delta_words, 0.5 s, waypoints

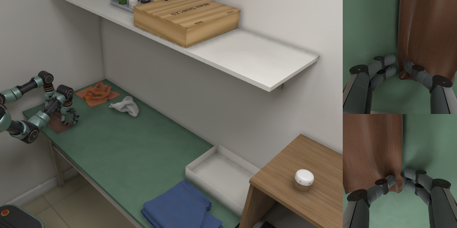R -563 1226 1597, -2 100 8, 70 -5 71, 15, tips 0 -17 145, 12 16 146, -12 16 146. L -695 1226 1731, 8 100 0, -69 5 -72, 13, tips 0 16 144, 12 -16 147, -12 -14 146. Base. Camera 1243, 2 58 81, 100 -4 0

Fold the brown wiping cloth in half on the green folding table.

R right 3 down 1 away 3 tipaway 0 open 22t500485501i500507500m500508500 L right 1 down 1 away 1 tipleft 1 open 24t500516502i500492500m500491500 B500500500
